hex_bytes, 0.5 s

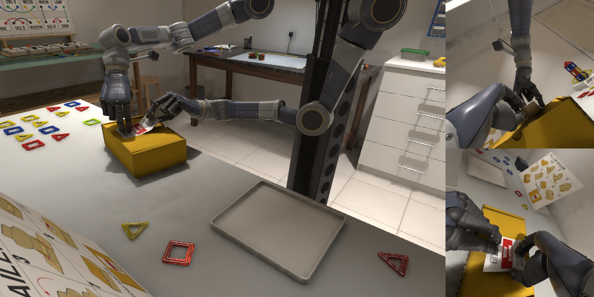R -263 322 743, -1 100 6, 19 6 -98, 30, tips 15 24 125, 24 68 125, 6 69 125, -10 40 66, -22 39 60. L -195 313 769, -74 42 -53, 36 91 23, 0, tips 14 -41 123, 22 -55 125, 5 -54 124, -10 -43 56, -22 -42 51. Base. Camera 1209, 1 47 88, 100 -3 0

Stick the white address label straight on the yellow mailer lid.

7FC801803800800800A9580080080080481380480080080080080080080080080080B7FD79A800800800C9C81089580C80E7B880C80B7A880B80580B8547F7807844800800800
